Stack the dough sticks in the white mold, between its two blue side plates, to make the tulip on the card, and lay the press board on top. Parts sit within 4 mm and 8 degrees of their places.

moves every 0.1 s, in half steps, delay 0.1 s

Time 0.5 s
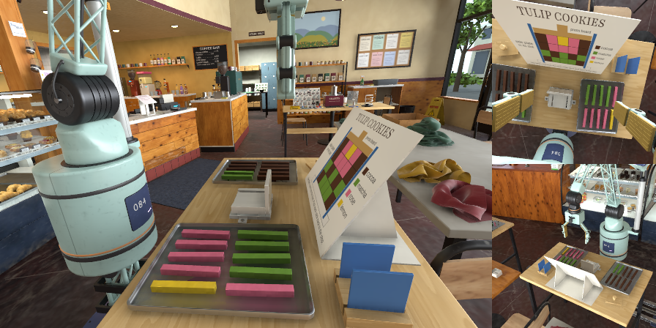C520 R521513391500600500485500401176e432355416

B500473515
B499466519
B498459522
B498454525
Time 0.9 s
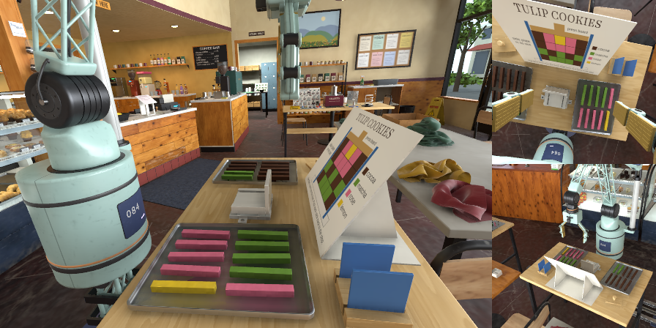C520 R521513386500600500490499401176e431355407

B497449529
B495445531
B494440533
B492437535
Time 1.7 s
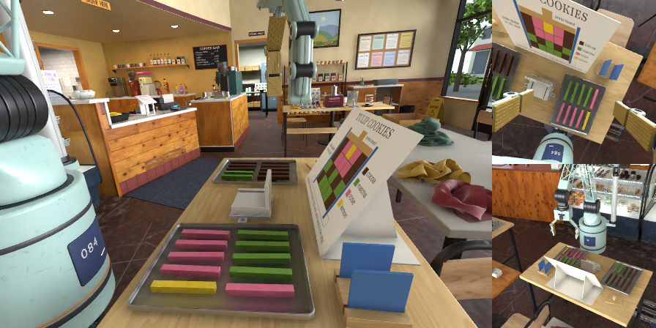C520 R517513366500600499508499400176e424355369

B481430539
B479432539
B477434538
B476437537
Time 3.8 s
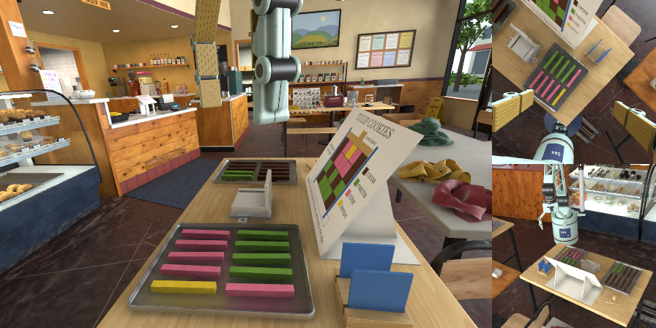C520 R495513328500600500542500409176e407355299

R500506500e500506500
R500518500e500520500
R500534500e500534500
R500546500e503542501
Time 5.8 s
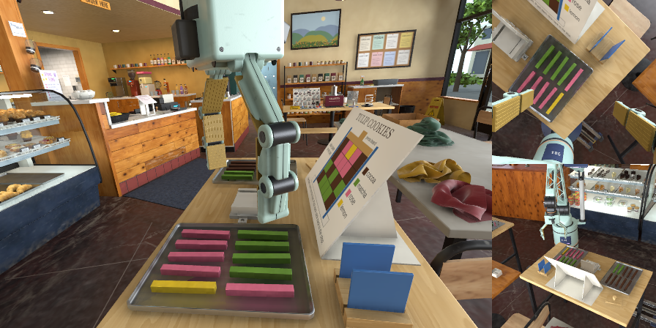C520 R495539328500600500542500409176e407381299

R566528505500526500460
R583536506500532500460
R588538508500534500460
R593538507501536497460
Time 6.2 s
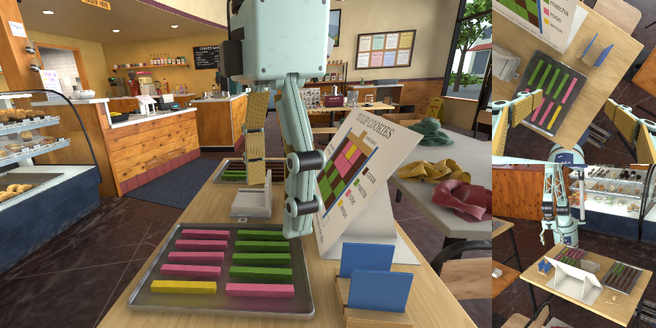C520 R507544329499600500526500404146e419386302

R596540508500536496460
R593538507500536496460
R593538507500532496460
R586536507500524496460
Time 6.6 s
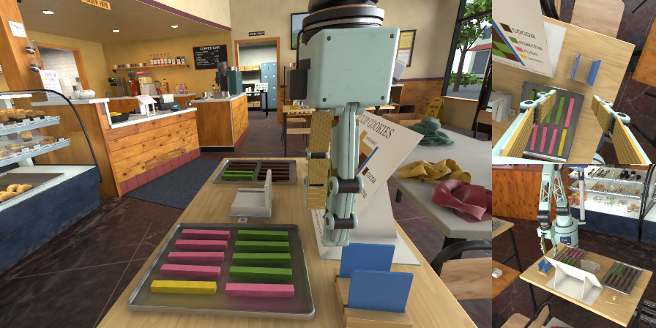C520 R529553331498600500496500400081e438396306

R577530508501516495460
R561522505501508495466
R540512504
R518506503
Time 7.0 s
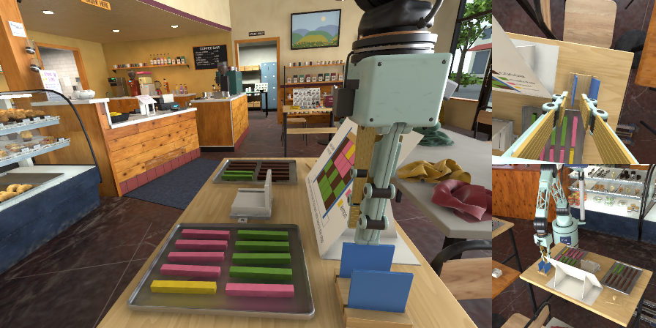C520 R544559333498600500486500401026e452406308

hold
R500498500
R500498500
hold
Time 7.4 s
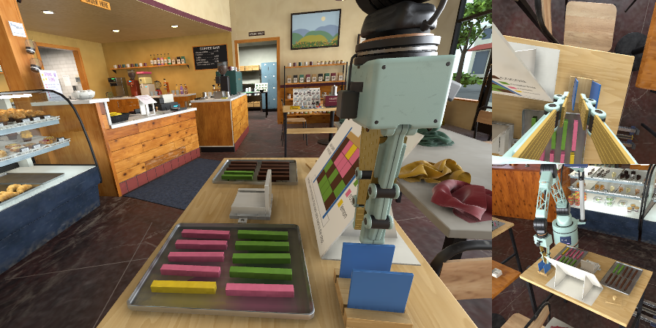C520 R545559333499600500486500401026e453406308

R500502500
R503516501500502500500
R505538501
R504546500500502500500
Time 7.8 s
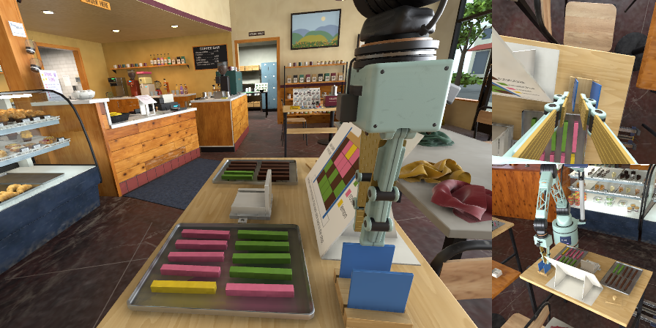C520 R546562333500600500485500401026e454407308

R500540500
R500526500
R501516502
R500504500
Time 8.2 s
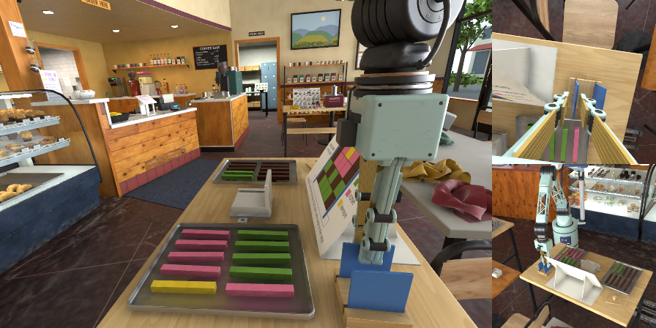C520 R546570333499600500485500401026e458410309

hold
hold
R500500500500500500475
hold
hold
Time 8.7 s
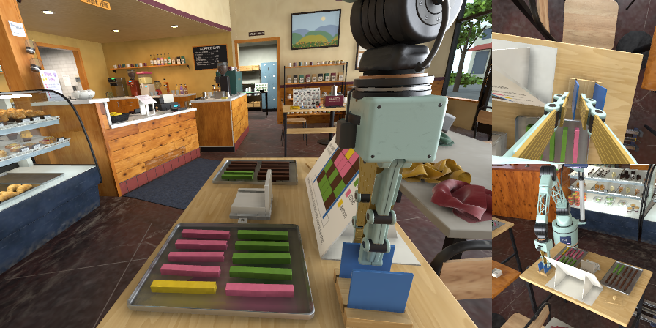C520 R546570333500600500485500401026e458411309

hold
hold
hold
R500498500
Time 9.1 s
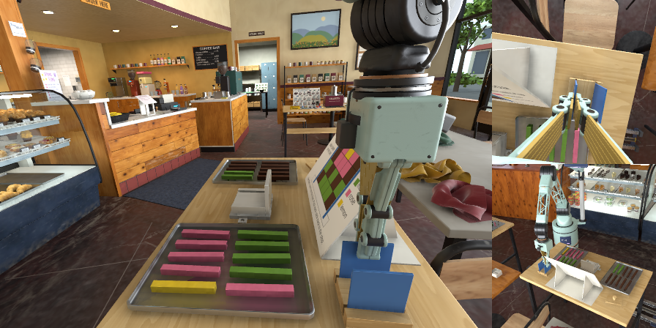C520 R546570333500600500485500401003e458411309

R500486500
R500470500
R500472500
hold
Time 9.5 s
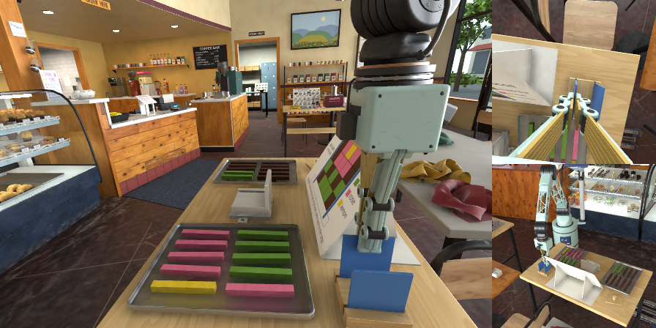C520 R546566333500600500485500401003e456409309

R500502500
hold
R500498500
R496478505
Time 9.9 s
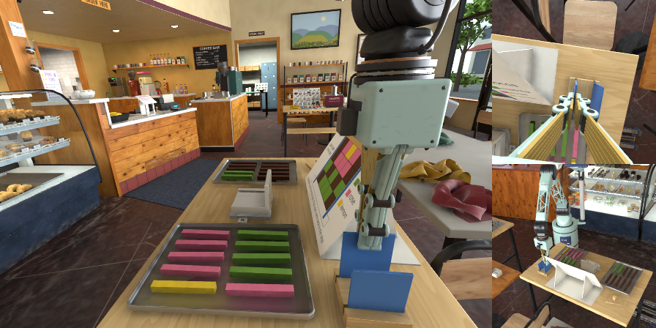C520 R546565333500600500485500401003e456409309

R486452511
R459452533
R433478559
R416498573
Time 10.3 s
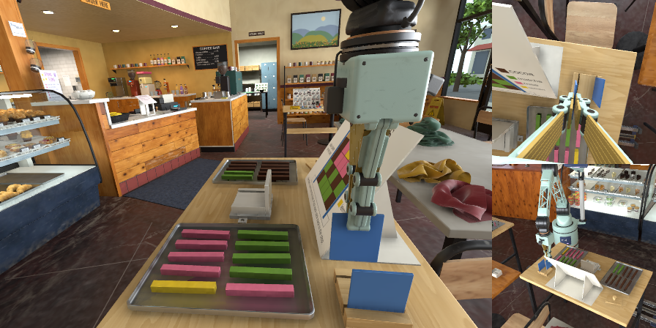C520 R540558338501600501484501401003e450404309

R412498576
R414498575
R415498576
R419500579
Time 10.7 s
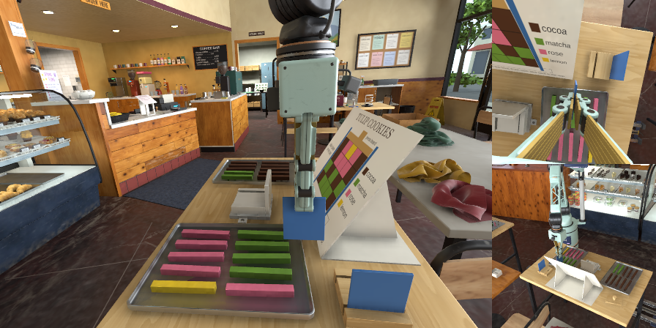C520 R524558352502600499484499401003e438398317

R420500580
R424502583
R426500586
R434502593
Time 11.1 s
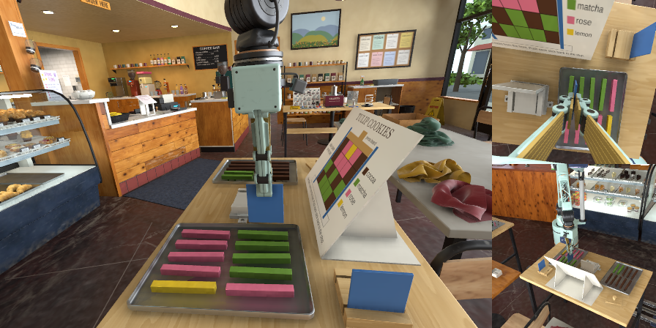C520 R504557371501600499484499401003e428395325

R444504598
R469504605
R494502611
R515502612
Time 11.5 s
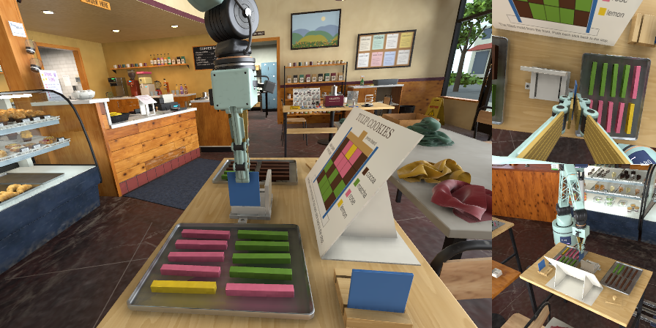C520 R494558393501600498484499401003e423396335

R524504611
R524504600
R521504583
R515510556
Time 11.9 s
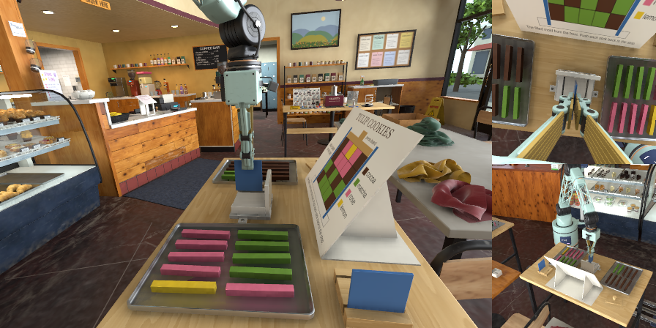C520 R498558415499600498484498401003e428405349

R511516531
R505514513
hold
hold
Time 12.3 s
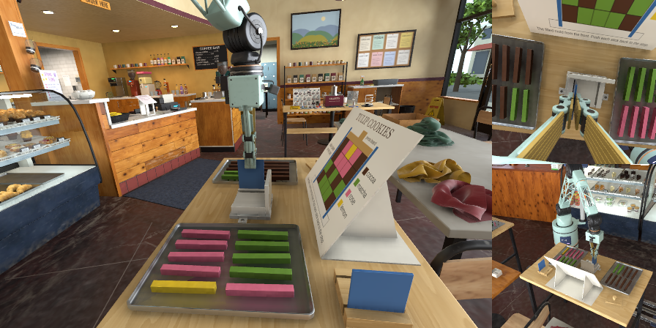C520 R500561421500600500485500401003e430409354

hold
R501510502
R502518503
R502516503
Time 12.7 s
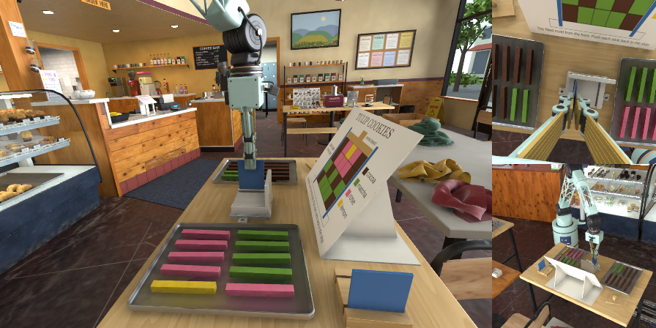C520 R500562421500600500485500401003e431409354

R501508502
R501508502
R501514502
R500518500
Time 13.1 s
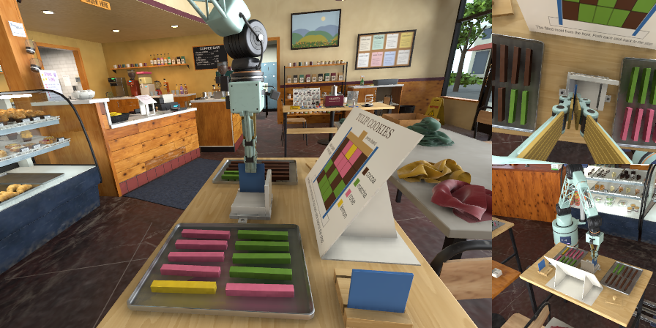C520 R500565422500600500485500401003e432410355

R500520500
R500516500
R500510500
hold
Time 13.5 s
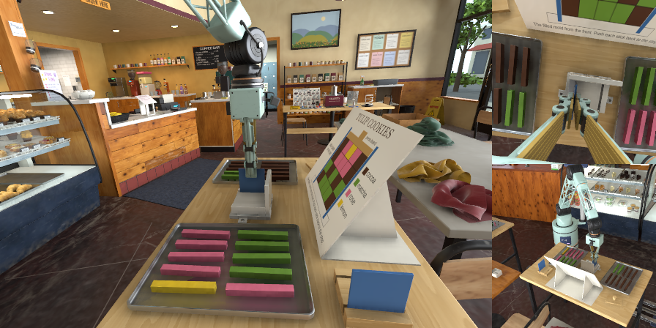C520 R500568422500600500485500401003e433412356

hold
R500502500500500500519
hold
hold
hold
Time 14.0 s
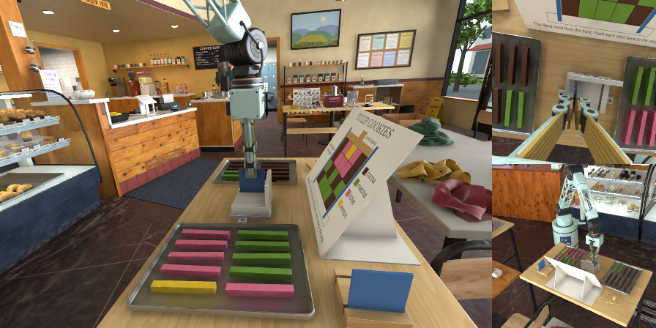C520 R500569422500600500485500401009e433412356

R500500500
hold
R500496500
R500482500
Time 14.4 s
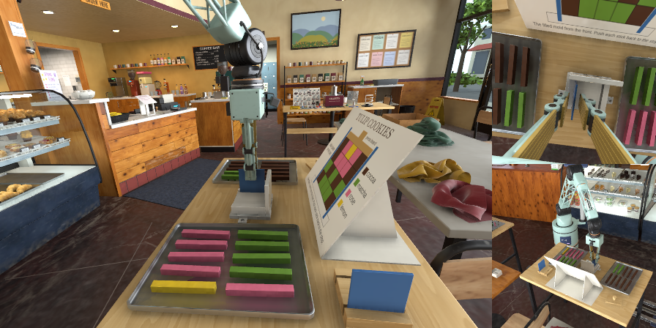C520 R500569422500600500485500401025e433412356

R500464500
R500452500
R501454495
R512472470
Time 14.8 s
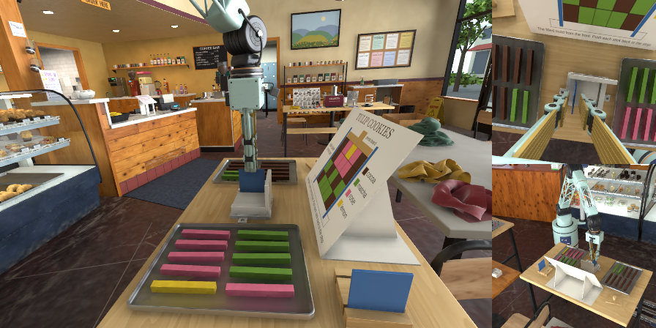C520 R500561421500600500485500401025e431409354

R525490441
R534498417
R536498409
R538498403
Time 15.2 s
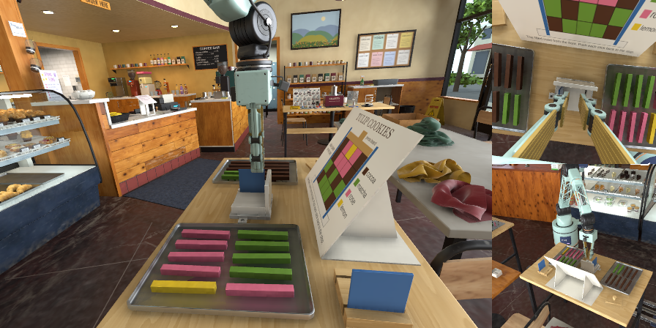C520 R506558408500600501485501401025e432406347

R540498404
R539496402
R539498402
R538498403
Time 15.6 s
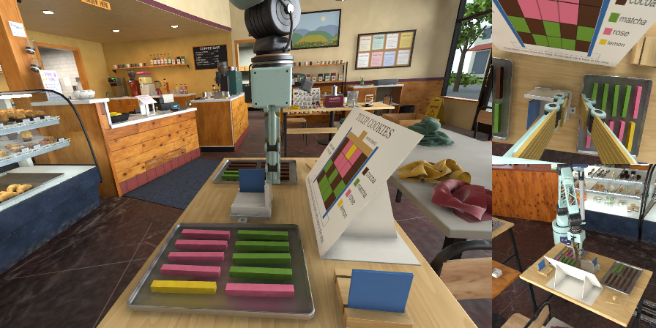C520 R515558387499600502485501401025e435403335

R539498405
R539498405
R540498404
R539498405
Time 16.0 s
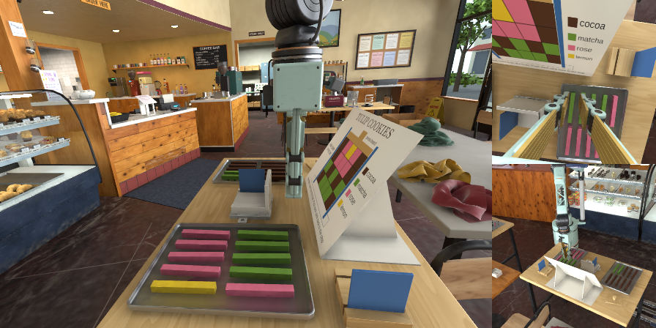C520 R523557366499600502485502401025e439401325

R539498405
R539498405
R539498405
R540498404
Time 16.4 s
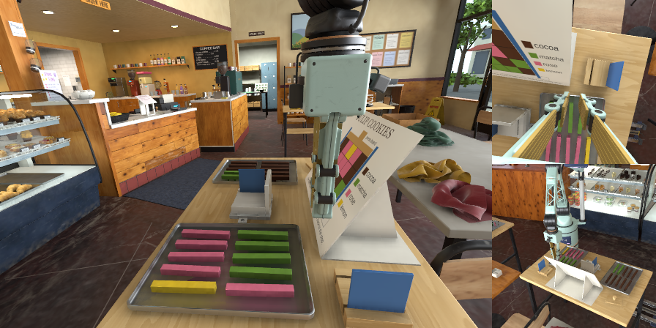C520 R532557345499600502485502401025e443401314

R539500405496498498500
R536504411
R531510423
R525514441
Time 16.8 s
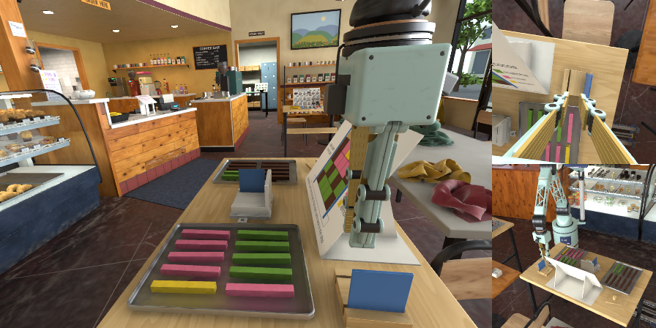C520 R540557326500600502486502401025e447402304

R517514458
R508508479
hold
hold
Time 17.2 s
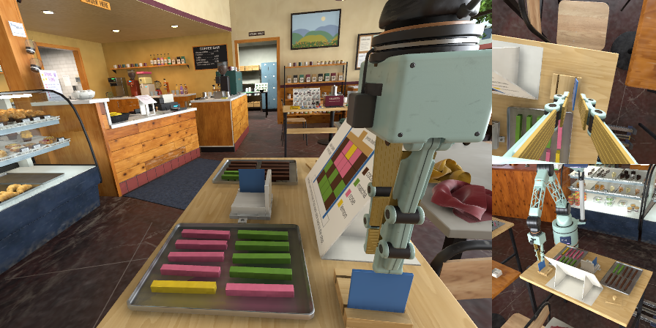C520 R543559318500600501485501401025e451404300

hold
hold
R503522501500502500500
R504544500
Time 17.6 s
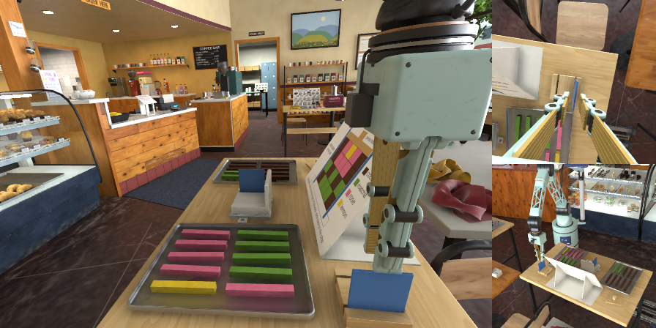C520 R543559318500600500486500401025e451403300

R504550500
R500536500
R500522500
R500514500
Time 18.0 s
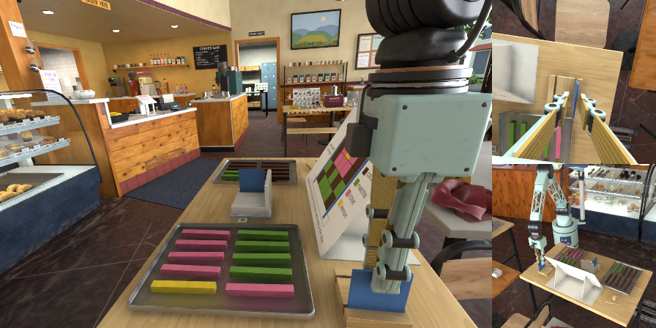C520 R544569318500600500485500401025e456407301

hold
hold
hold
R500500500500500500475
hold
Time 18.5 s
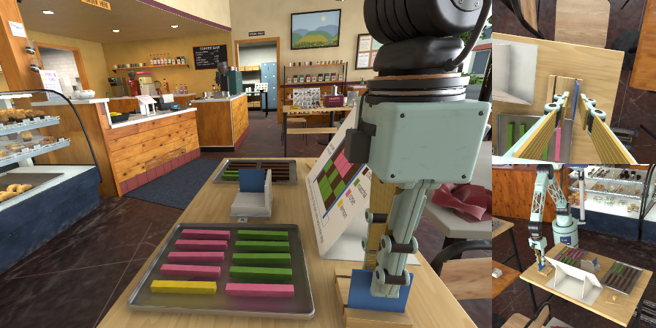C520 R544570318500600500485500401025e456408301

hold
hold
hold
hold
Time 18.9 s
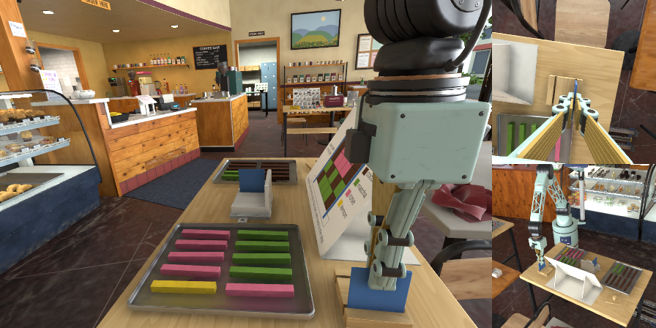C520 R544570318500600500485500401003e456408301

R500496500
R500482500
R500470500
R500476500
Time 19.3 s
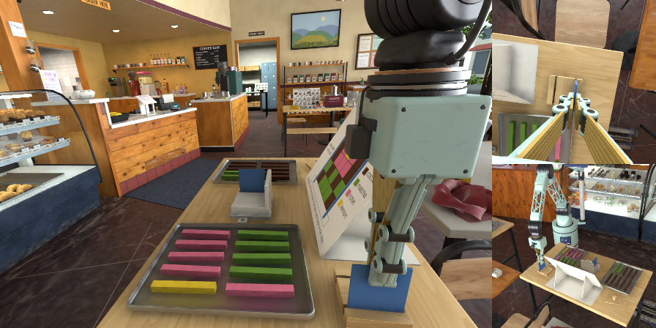C520 R544568318500600500485500401003e456407301

R500492500
hold
hold
R496474505
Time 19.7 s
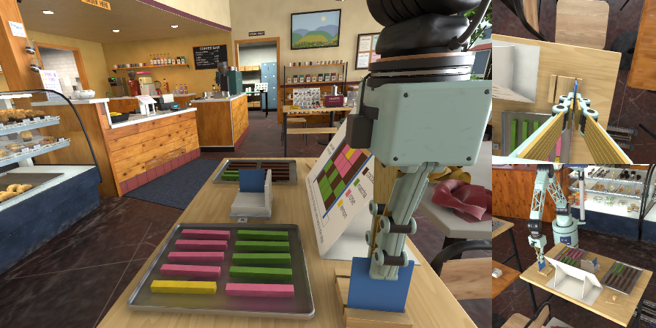C520 R544566318500600500485500401003e454406301

R490450515
R469454542
R450484569
R439498585
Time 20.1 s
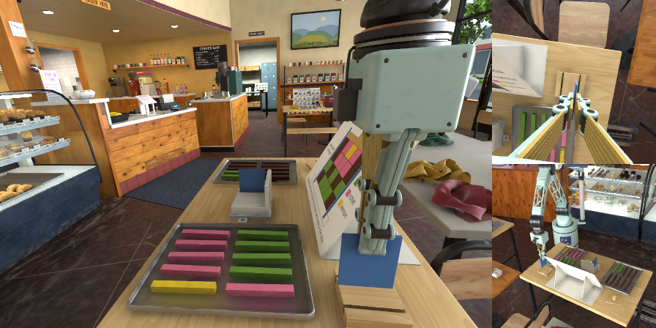C520 R539558324501600500485501401003e448402302

R438498588
R440498587
R439500585
R439498585
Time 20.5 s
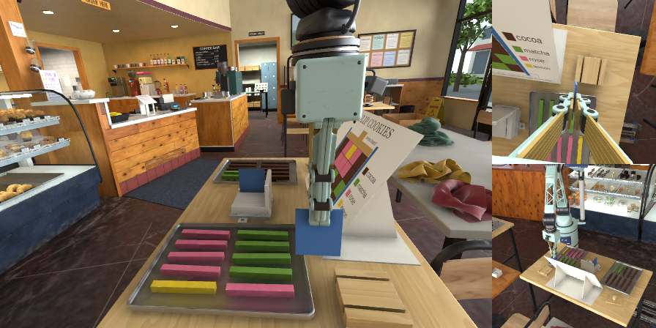C520 R528558341501600499485499401003e440398312

R439500585
R437500586
R435500583
R435500583
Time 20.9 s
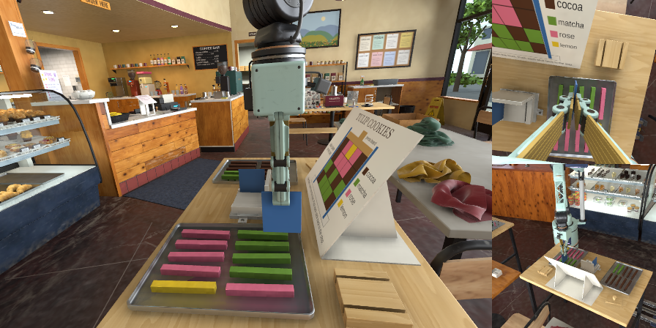C520 R512558361501600499485499401003e433396320

R435502583
R435502583
R441502584
R461502591
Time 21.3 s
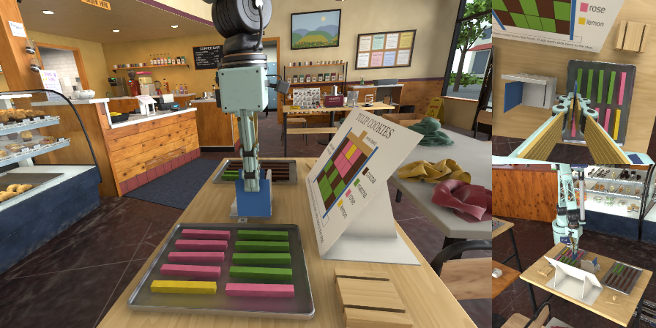C520 R498558379501600499485499401003e425395328

R486504594
R506506585
R515506568
R516512542
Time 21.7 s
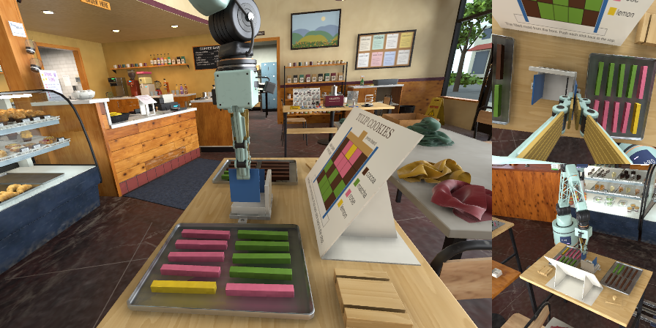C520 R495558397500600498485498401003e425398339

R511514522
R505512509
hold
hold
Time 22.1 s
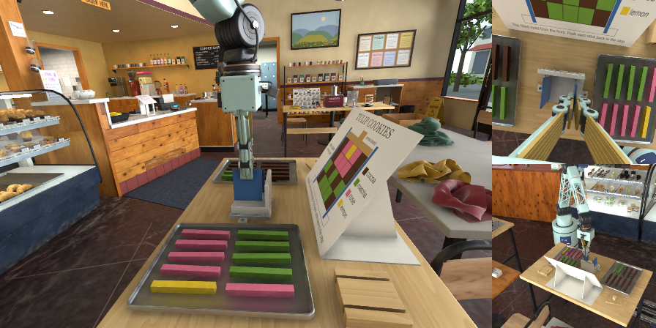C520 R497561402500600500485500401003e427402343

hold
R499508498
R499516498
R499514498500502500500
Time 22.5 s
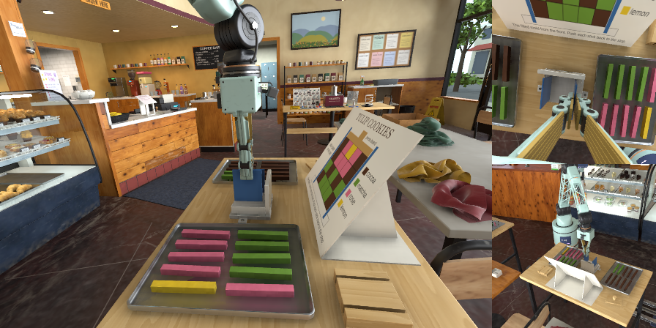C520 R497561402500600500485500401003e428401342

R499508498
R499508498
R500514500
R500518500
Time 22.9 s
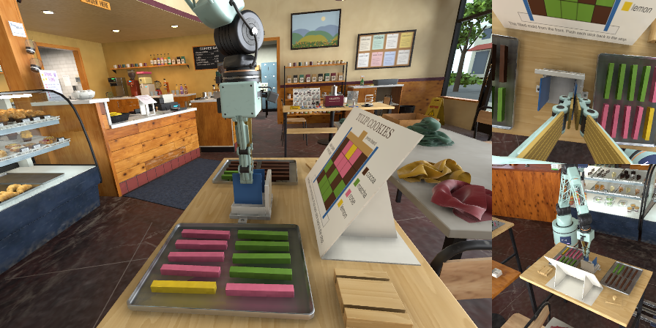C520 R497564401500600500484500401003e428402343

R500522500
R500518500
R500510500
hold
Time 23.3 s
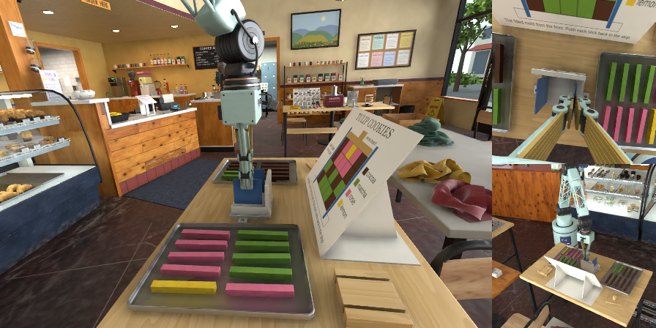C520 R497568401500600500484500401003e430404345

hold
hold
R500500500500500500519
hold
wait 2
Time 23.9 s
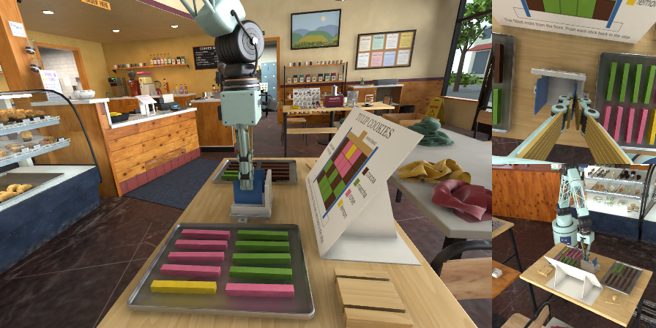C520 R497569401500600500484500401012e430404345

hold
hold
R500490500
R500474500
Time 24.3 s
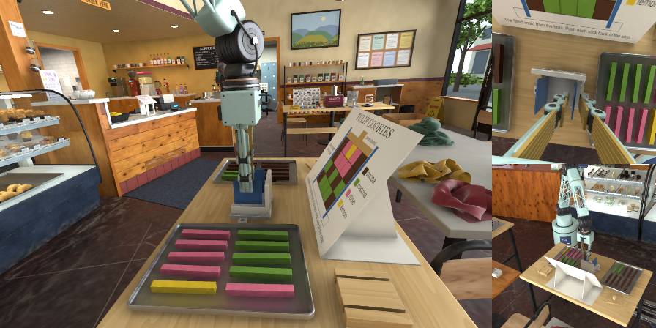C520 R497568401500600500484500401025e430404345

R500458500
R500452500
R504462519
R509482550
